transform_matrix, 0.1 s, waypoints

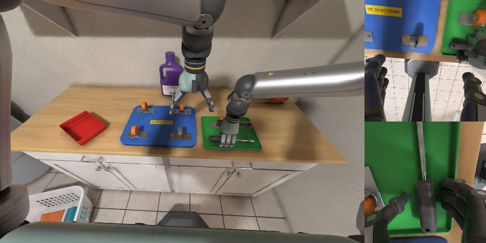R 501 -195 22, 0 1 -100, -100 2 0, 55, tips 0 -37 145, 23 35 146, 0 35 146, -23 35 146. L 484 -21 239, 0 0 -100, 0 -100 0, 126, tips 0 76 145, 23 -74 147, 0 -74 147, -23 -74 147. Base. Camera 134 1 542, 68 3 -74, 4 -100 0
right matrix: -0.018 -1.000 0.002 0.501 -1.000 0.018 0.007 -0.195 -0.007 -0.002 -1.000 0.022; gripper: 0.055; thumb: 0.000 -0.037 0.145; index: 0.023 0.035 0.146; middle: 0.000 0.035 0.146; ring: -0.023 0.035 0.146
left matrix: 1.000 0.000 -0.002 0.484 0.000 -1.000 0.002 -0.021 -0.002 -0.002 -1.000 0.239; gripper: 0.126; thumb: 0.000 0.076 0.145; index: 0.023 -0.074 0.147; middle: 0.000 -0.074 0.147; ring: -0.023 -0.074 0.147
base: 0.000 0.000 0.000

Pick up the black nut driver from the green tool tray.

right matrix: -0.023 -1.000 0.002 0.500 -1.000 0.023 0.011 -0.195 -0.011 -0.001 -1.000 0.020; gripper: 0.035; thumb: 0.000 -0.031 0.145; index: 0.023 0.031 0.146; middle: 0.000 0.031 0.146; ring: -0.023 0.029 0.146
left matrix: 1.000 0.000 -0.001 0.485 0.000 -1.000 0.001 -0.020 -0.001 -0.001 -1.000 0.239
